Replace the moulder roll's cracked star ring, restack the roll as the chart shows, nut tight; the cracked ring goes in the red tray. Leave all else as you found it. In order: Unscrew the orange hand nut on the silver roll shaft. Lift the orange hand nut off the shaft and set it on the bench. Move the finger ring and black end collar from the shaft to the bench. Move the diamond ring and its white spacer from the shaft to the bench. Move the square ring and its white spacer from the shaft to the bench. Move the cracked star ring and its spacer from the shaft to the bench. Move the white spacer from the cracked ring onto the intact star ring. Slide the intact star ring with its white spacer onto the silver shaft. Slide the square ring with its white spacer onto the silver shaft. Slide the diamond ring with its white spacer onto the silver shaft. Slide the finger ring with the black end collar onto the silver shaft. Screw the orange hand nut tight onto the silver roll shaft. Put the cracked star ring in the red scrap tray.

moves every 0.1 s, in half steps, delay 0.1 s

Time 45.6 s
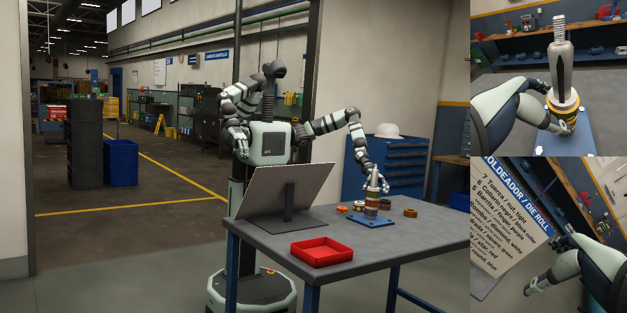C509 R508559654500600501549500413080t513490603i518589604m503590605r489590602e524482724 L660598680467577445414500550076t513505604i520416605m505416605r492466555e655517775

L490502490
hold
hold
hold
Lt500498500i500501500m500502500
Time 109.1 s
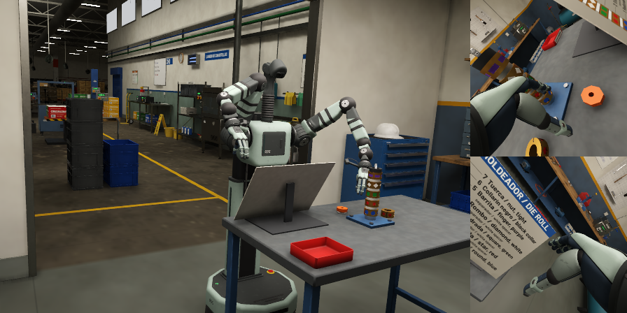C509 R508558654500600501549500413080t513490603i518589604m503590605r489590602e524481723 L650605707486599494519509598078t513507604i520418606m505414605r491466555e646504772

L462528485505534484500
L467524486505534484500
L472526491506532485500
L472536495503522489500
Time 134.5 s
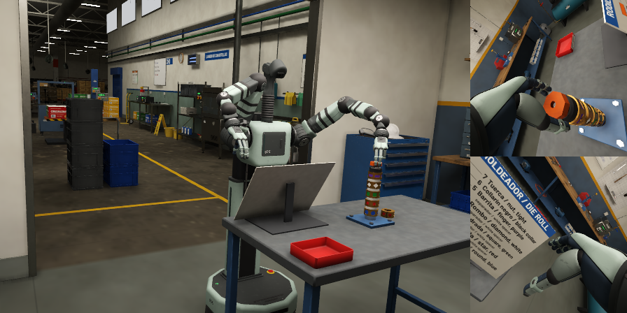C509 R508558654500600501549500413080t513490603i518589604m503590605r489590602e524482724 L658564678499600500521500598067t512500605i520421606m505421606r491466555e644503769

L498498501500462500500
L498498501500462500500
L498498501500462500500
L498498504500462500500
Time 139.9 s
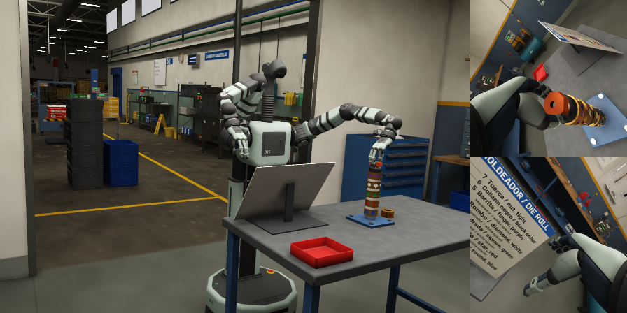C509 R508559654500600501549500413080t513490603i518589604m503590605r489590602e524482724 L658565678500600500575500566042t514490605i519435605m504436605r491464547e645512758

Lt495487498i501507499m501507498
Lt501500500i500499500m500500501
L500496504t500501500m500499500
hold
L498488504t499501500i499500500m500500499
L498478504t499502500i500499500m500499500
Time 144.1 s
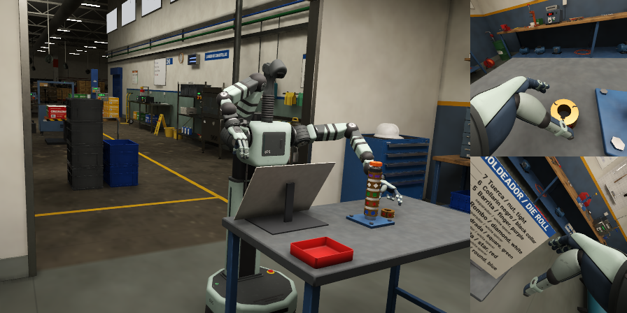C509 R508558654500600501549500413080t513490603i518589604m503590605r489590602e524482724 L689618708479577439406500533080t513510603i520411604m505411605r491466555e664541802

L495518496
hold
hold
hold
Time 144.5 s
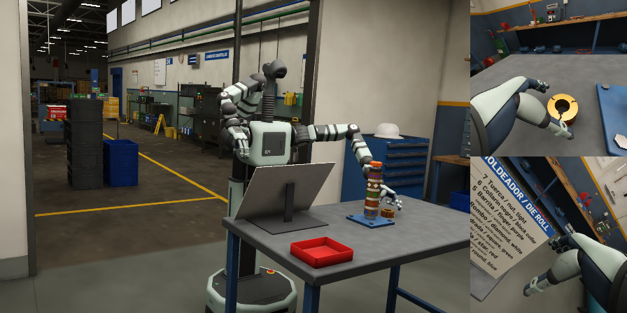C509 R508558654500600501549500413080t513490603i518589604m503590605r489590602e524482724 L689621708479576439406500533080t513510603i520411604m505411605r491466555e664541800

hold
hold
L497498499
hold
L497498499
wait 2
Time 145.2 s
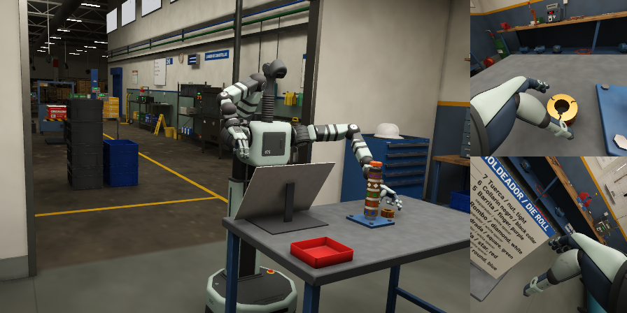C509 R508558654500600501549500413080t513490603i518589604m503590605r489590602e524482724 L689621707479576439406500533080t513510603i520411604m505411605r491466555e664541800

L498504497i500501500m500501500
L495512491t500497501i500504501m500504500
L492522486t500493501i500507501m500508500
L492526482t500490501i501508500m500510500
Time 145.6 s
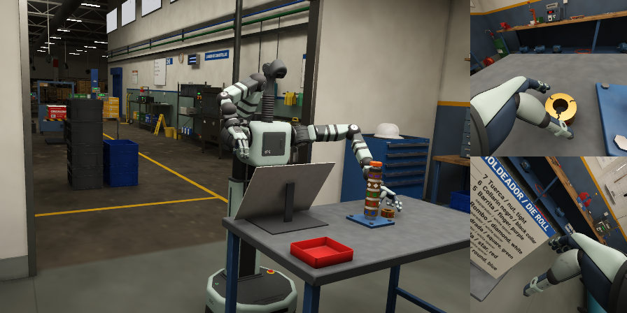C509 R508558654500600501549500413080t513490603i518589604m503590605r489590602e524482724 L689623706479576439406500533080t513509604i519416606m505413605r491466555e664541798

L494524485t500489500i501506499m500511500
L494516490t500489500m500511500
L495506496t500489500i500504499m500511500
L497500499t500499500i500507499m500512500
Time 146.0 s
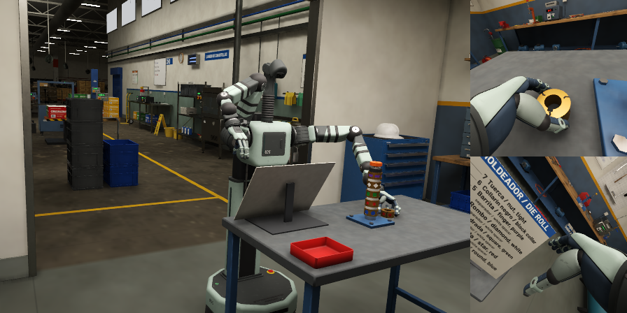C509 R509558654500600501549500413080t513490603i518589604m503590605r489590602e524482724 L687628703478576439406500533059t513497604i520424606m505426605r491466555e665543792

Li500510500m500502500
Lt500498500i500499500
Lt500483500i499501501m500504499r500500499
Lt501471497i499506500m500511498r500500497
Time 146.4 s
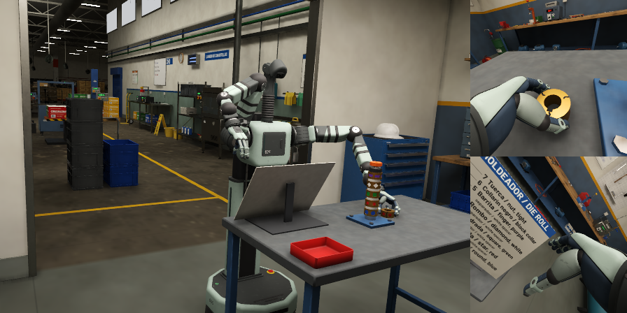C509 R509558654500600501549500413080t513490603i518589604m503590605r489590602e524482724 L688628703478576439406500533055t513496604i520429606m505429605r491466555e665543791

Lt502465493i499514498m500516496
Lt502467493i499514498
Li499514498m500518496r500500498
L501496502r500500498
L501492502r500500498
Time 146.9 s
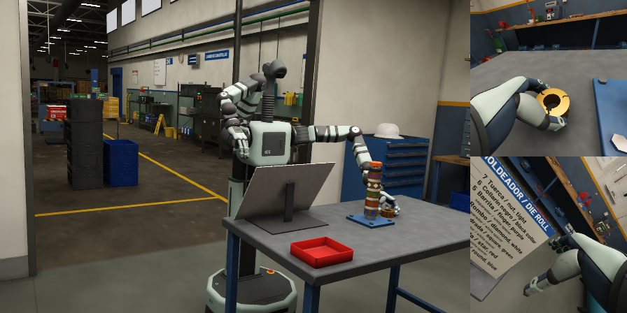C509 R508558654500600501549500413080t513490603i518589604m503590605r489590602e524482724 L687628703479576439406500533051t513494605i520430605m505429605r491466551e665543791

L501484502r500499498
L498468501500502500500
L496442500r500499498
L496418500500498500500
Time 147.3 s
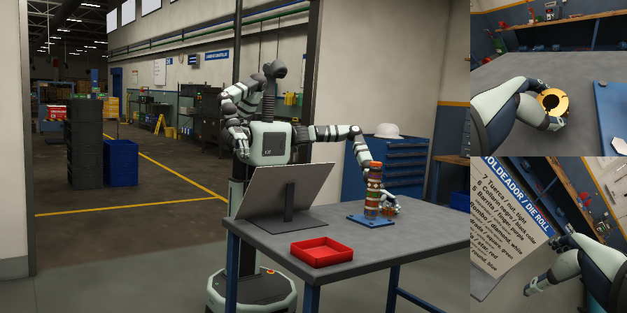C509 R509558654500600501549501413080t513490603i518589604m503590605r489590602e524482724 L688625703478577440406500534051t512493605i520430605m505429605r491465549e664542793

L496412500500492500500e495474535
L497414502500482500500r500499499
L495418503500472500500
L494416501500466500500
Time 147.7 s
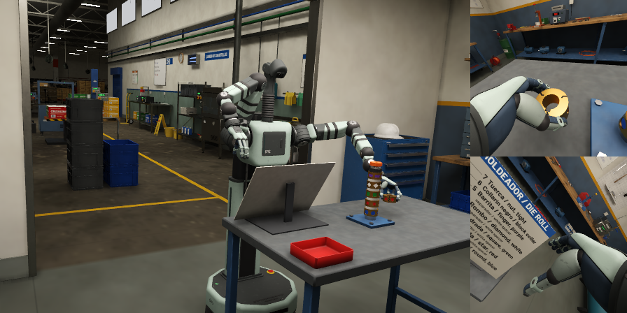C509 R509558654500600501549500413080t513490603i518589604m503590605r489590602e524481723 L688606703485577437402500522051t512493604i520430605m505429605r491464548e663535801

L493410499500462500500
L493404499499460498500
L494402501501460497500
L494402501502460499500
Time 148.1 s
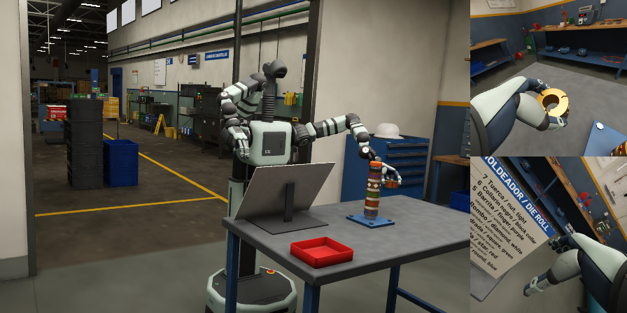C509 R509558654500600501549500413080t513490603i518589604m503590605r489590602e524481723 L688590703501576435400500498051t512493604i520430605m505429605r491464547e661526797

L493402499500460500500
L493404499500460500500t504468493r500500499
L493404499500460500500e442424434
L493402499500460500500e423414433
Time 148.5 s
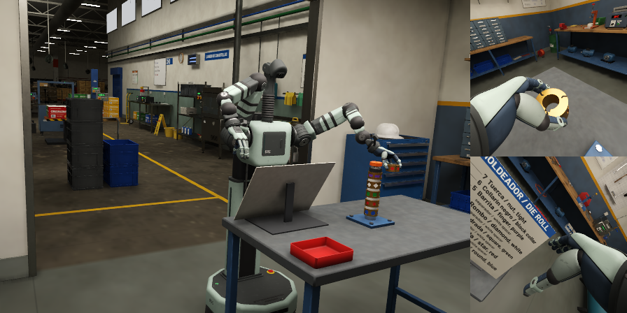C509 R509558654500600501549500413080t513490603i518589604m503590605r489590602e524482724 L687568703521576439405499467051t512493604i520430605m505428605r491464547e651507782

L493402499502460499500e410416434
L493404499502460499500e404428437
L493414499500464500500e410446443
L496426500499470498500e424462451
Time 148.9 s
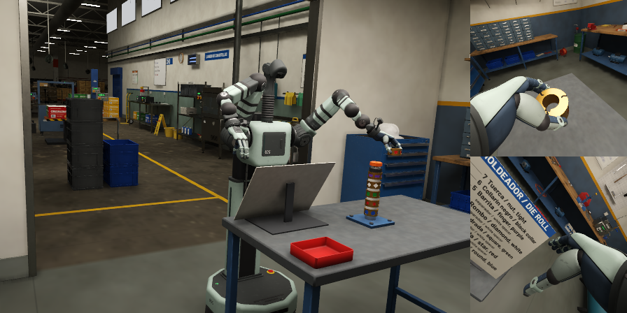C509 R508559654500600501549500413080t513490603i518589604m503590605r489590602e524482724 L687550703537577447418500442051t513493605i520430605m505428605r491464546e632492770

L497446502499480498500e444478463
L498466504500488500500e465490474
L498482504500494500500
hold
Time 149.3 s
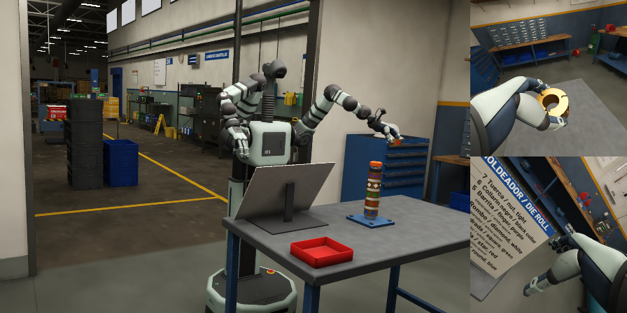C509 R508559654500600501549500413080t513490603i518589604m503590605r489590602e524482724 L687542703542577451425500434051t513493605i520430605m505428605r491464546e625489766

hold
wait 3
L498498504
hold
L496496505
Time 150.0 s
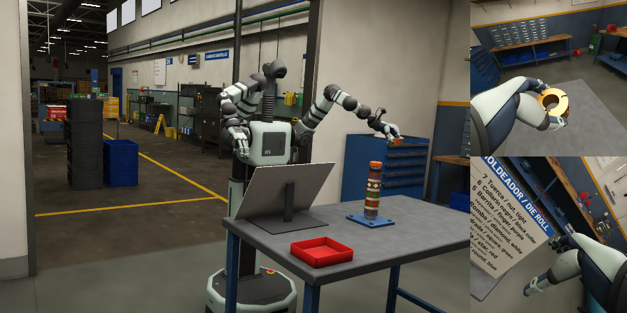C509 R508559654500600501549500413080t513490603i518589604m503590605r489590602e524482724 L687542703542576451425500434051t513493605i520430605m505428605r491464546e624489766

hold
hold
hold
B499497500
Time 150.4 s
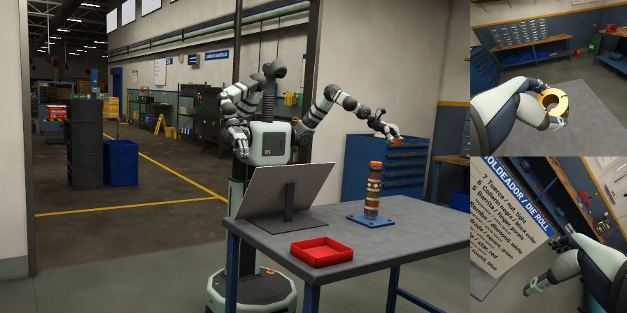C509 R508558654500600501549500413080t513490603i518589604m503590605r489590602e524482724 L687542703542576451425500434051t513493605i520430605m505428605r491464546e624489766

B498491501
Lt504468493m500519495 B497484503
L491492500 B496478504
B495472505
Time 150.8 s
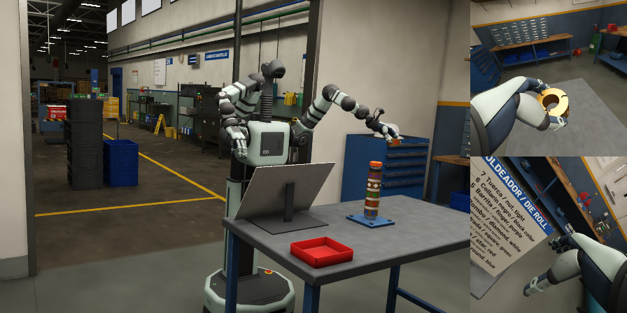C509 R505558653500600501550500413080t513490603i518589604m503590605r489590602e521482723 L684543703543577452425500434051t513493605i520430605m505429605r491464546e621489765

B494466505
B492460506
B491454507
B491450508
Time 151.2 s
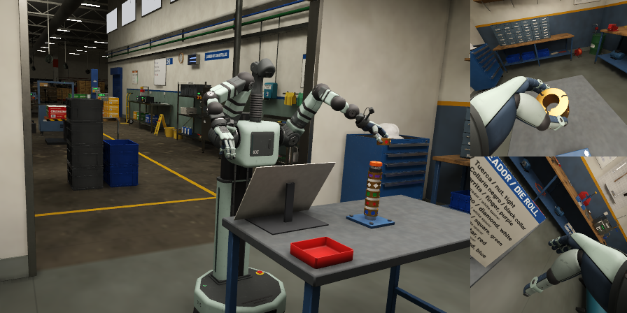C509 R493558647500600501551501414080t513490603i518589604m503590605r489590602e508482718 L670542700543577452426500432051t514493605i520430605m505429605r491464546e608489762

B490445509
B489441510
B488437510
B488435511
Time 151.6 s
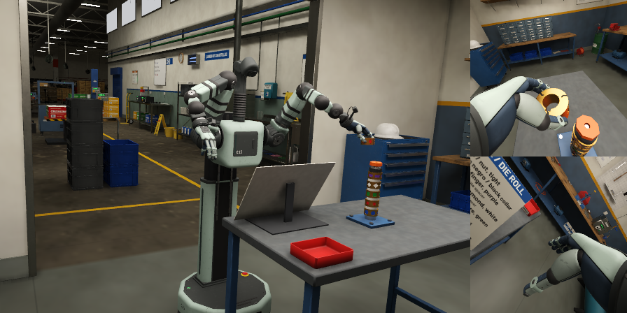C509 R474558638500600501554500416080t513490603i518589604m503590605r489590602e488482709 L650542695545576454428500430051t514493605i520430605m505429605r491464546e586489756

B488432511
B487430511
B487429511
B487428512
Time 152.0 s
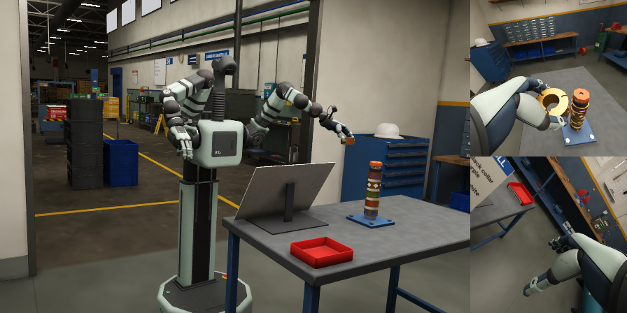C509 R450558626500600501556500417080t513490603i518589604m503590605r489590602e463482698 L625542689546576455430500428051t514493605i520430605m505429605r491464546e560489748

B487428512
B487428512
B487430511
B487432511
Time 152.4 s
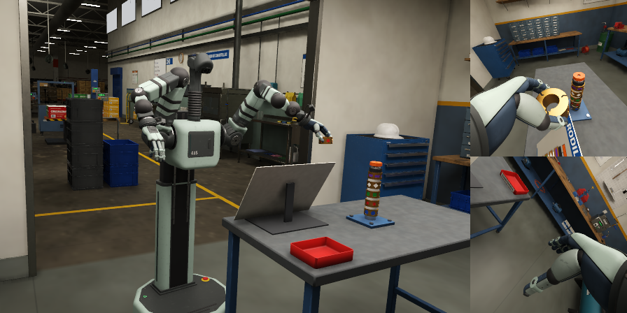C509 R427559612500600501559500419080t513490603i518589604m503590605r489590602e437482685 L598542682548576457433500426051t514493605i520430605m505429605r491464546e532489738

B488433511
B488436510
B489440510
B489444509
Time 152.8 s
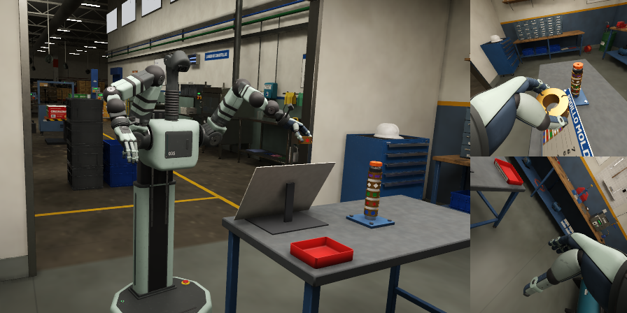C509 R405559599500600501562500421080t513490603i518589604m503590605r489590602e413482672 L575542674549576458435500424051t514493605i520430605m505429605r491464546e506489728

B490448509
B491453507
B493458507
B493463506
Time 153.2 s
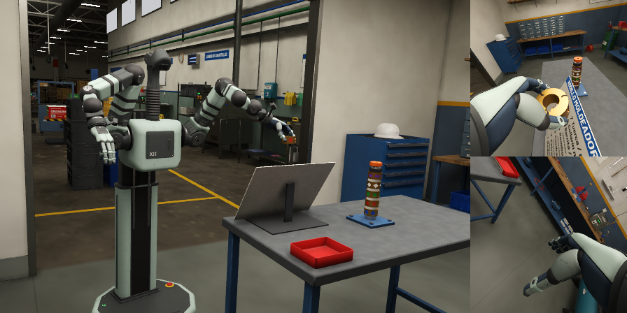C509 R389559589500600501563500423080t513490603i518589604m503590605r489590602e394482662 L557542668550576459437500422051t514493605i520430605m505429605r491464546e486489720

Lt502468493m500518495 B494469505
B495476504
B497482503
B498489502
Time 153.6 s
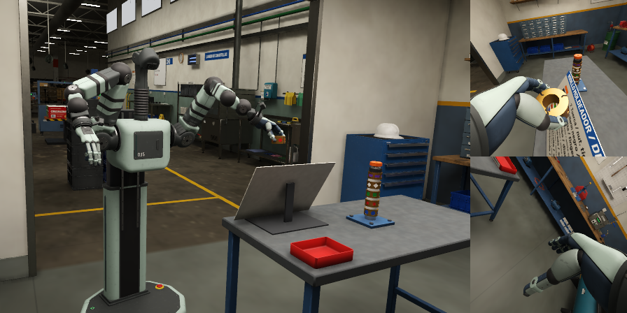C509 R380559583501600501565500424080t513490603i518589604m503590605r489590602e383482655 L546542664551576460438500421051t513493605i520430605m505429605r491464546e474489715

B499495501
B503498500
B509497500
B516494500
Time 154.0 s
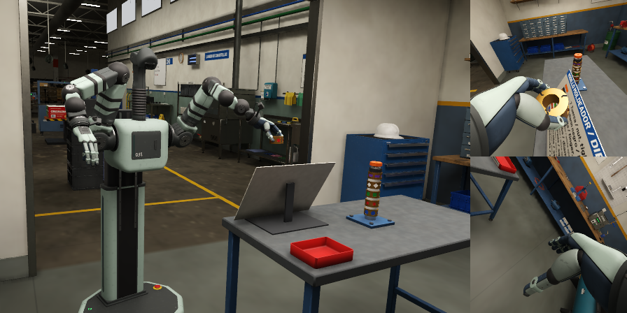C509 R379558582500600501565500424080t513490603i518589604m503590605r489590602e381482653 L545542663551576460439500421051t513493605i520430605m505429605r491464546e472489713

B523491500
B530488500
B537486500
B542485499
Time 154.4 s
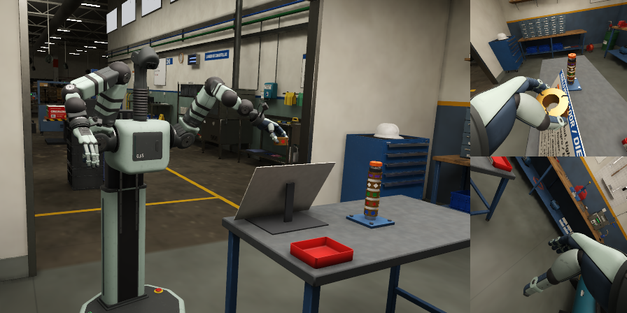C509 R383558571500600501565500424080t513490603i518589604m503590605r489590602e384482644 L549542652551576460439500421051t513493605i520430605m505429605r491464546e475489704

B546483499
B551481500
B554480500
B556479500
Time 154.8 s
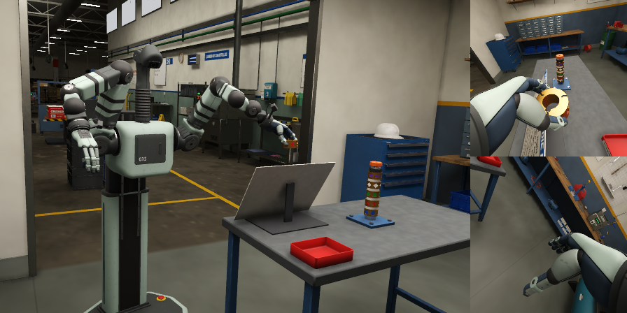C509 R390558551500600501565500424080t513490603i518589604m503590605r489590602e391482625 L557542632551576460438500421051t513493605i520430605m505429605r491464546e482489684

B558478500
B560478500
B559478500
B558478500
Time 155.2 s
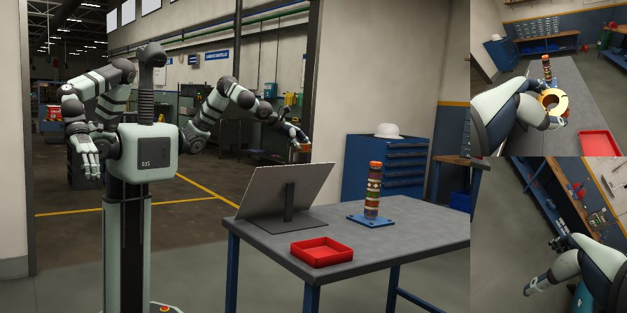C509 R399559526500600501565500424080t513490603i518589604m503590605r489590602e400482600 L566542607551576460438500421051t513493605i520430605m505429605r491464546e491489660

B556479500
B553480499
B550481499
B546483500
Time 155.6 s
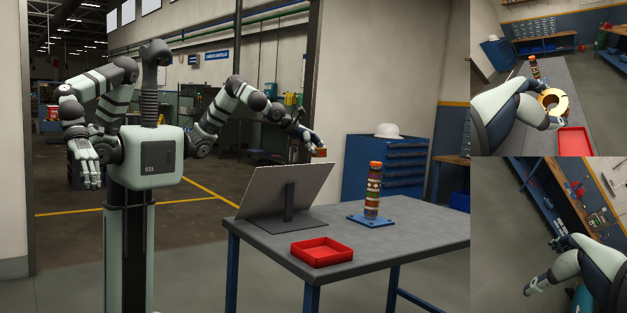C509 R407559502500600501564501424080t513490603i518589604m503590605r489590602e409482577 L574542583551577460438500421051t513493605i520430605m505429605r491464546e499489637

B540485500
B534487500
B529489500
B522492500
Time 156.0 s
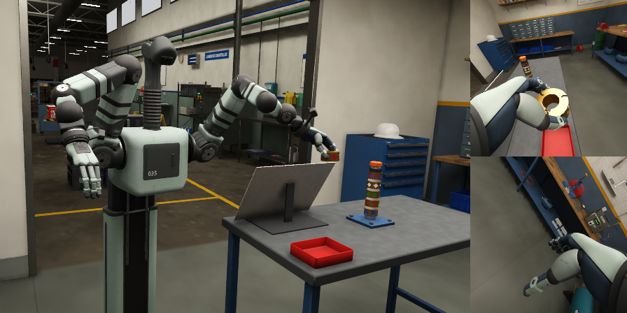C509 R413559486500600501565501424080t513490603i518589604m503590605r489590602e415482559 L580542567551577460438500421051t513493605i520430605m505429605r491464546e506489619

B515495500
B507497500
hold
hold
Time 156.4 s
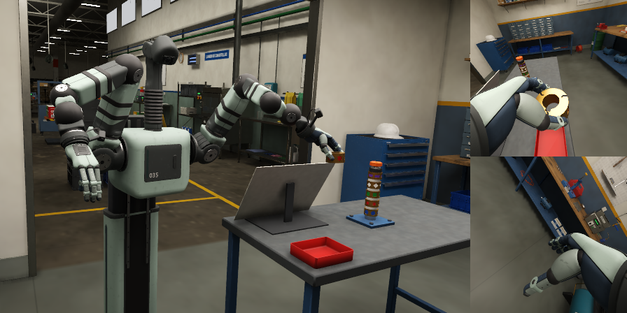C509 R415559480500600501565501424080t513490603i518589604m503590605r489590602e417481552 L582542561551577460438500421051t513493605i520430605m505429605r491464546e508489612

hold
hold
hold
hold
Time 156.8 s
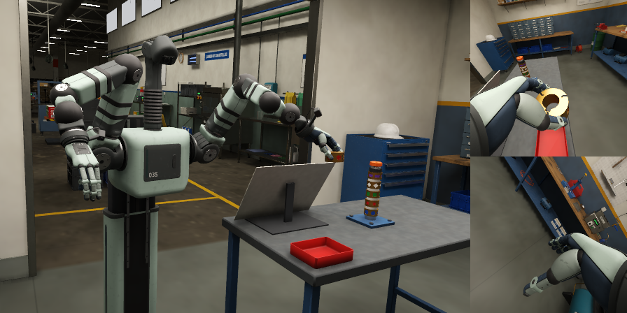C509 R415559481500600501565500424080t513490603i518589604m503590605r489590602e417482552 L582542562551576460438500421051t513493605i520430605m505429605r491464546e508489612

hold
hold
L496506505
L496522505e501502493
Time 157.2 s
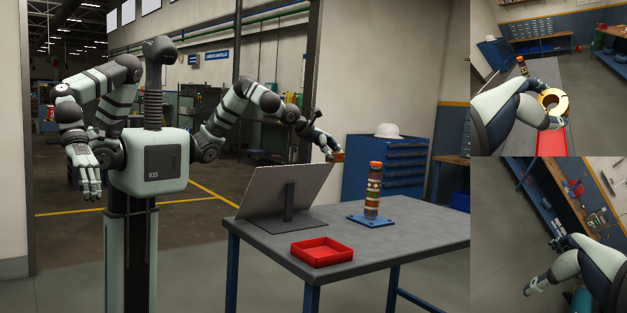C509 R415558481500600501565500424080t513490603i518589604m503590605r489590602e417482552 L582542562551576460438500421051t513493605i520430605m505429605r491464546e508489612

L495548507e501504490
L495568512e513512490
L494588517
L495600519
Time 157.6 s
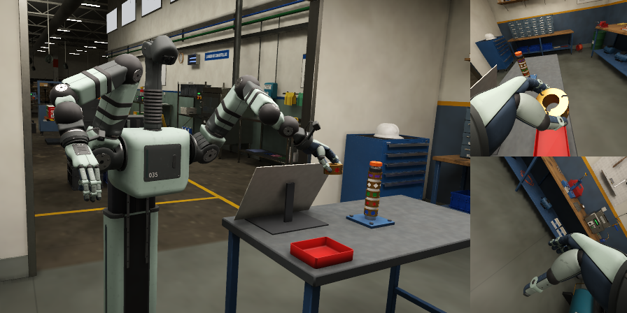C509 R415559481500600501565500424080t513490603i518589604m503590605r489590602e417482552 L581554563551576460438500421051t513493605i520430605m505429605r491464546e509490611

L492608518
L492608518
L494606517
L494604517
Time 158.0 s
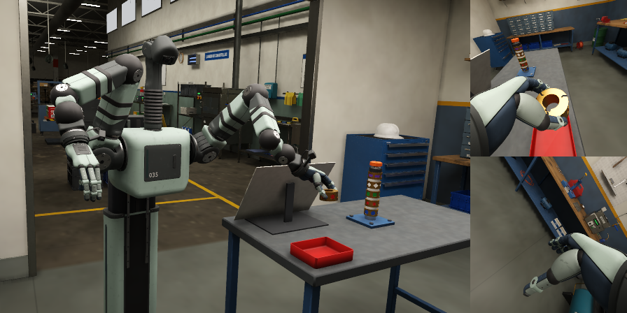C509 R415558481500600501565500424080t513490603i518589604m503590605r489590602e417482552 L581578567551576460438500421051t513493605i520430605m505429605r491464546e517497607

L492606518
L492602518
L494594517
L494578513
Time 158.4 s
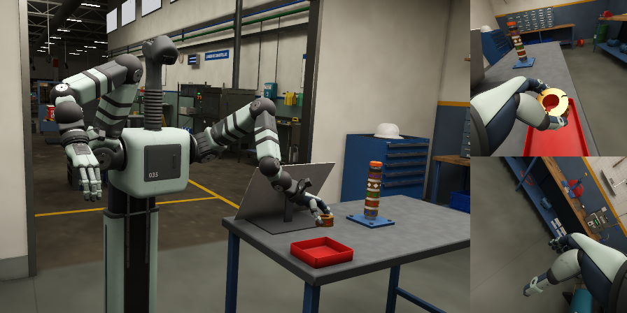C509 R415558481500600501565500424080t513490603i518589604m503590605r489590602e417482552 L580601570551576460438500421051t513493605i520430605m505429605r491464546e524509600

L494554510
L495532507502500499500
L496512505
hold
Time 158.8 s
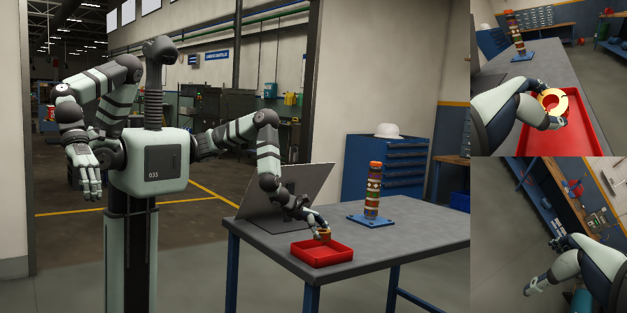C509 R415558481500600501565500424080t513490603i518589604m503590605r489590602e417482552 L579612572551577460438500421051t513493605i520430605m505429605r491464546e527518595

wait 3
L498494501
hold
L498494501
hold
hold
L497504502
L497516502
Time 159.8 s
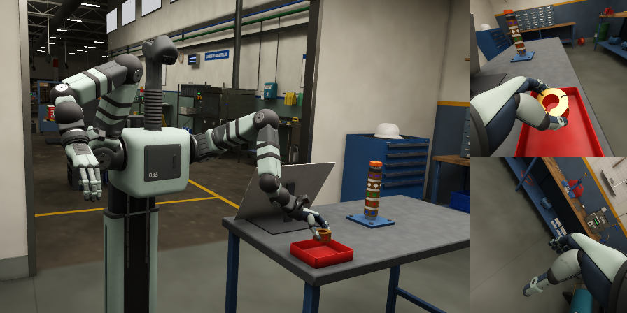C509 R415559481500600501565500424080t513490603i518589604m503590605r489590602e417482552 L579612572551577461438500421051t513493605i520430605m505429605r491464546e527519595

L497536502
L498550501
L498550501
L498540501
